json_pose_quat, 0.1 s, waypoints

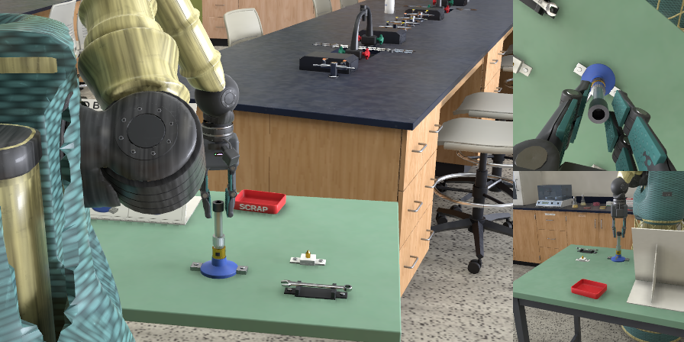R 606 -290 1007, 0 0 -100, -10 100 0, 31. Camera -848 -328 1575, 95 -3 -32, -3 -100 0
{"arm": {"position": [0.606, -0.290, 1.007], "rotation": [0.000, 0.050, -0.999, -0.002], "gripper": 0.031}}

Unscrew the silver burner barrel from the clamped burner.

{"arm": {"position": [0.605, -0.290, 1.008], "rotation": [0.000, -0.034, -0.999, -0.002], "gripper": 0.002}}
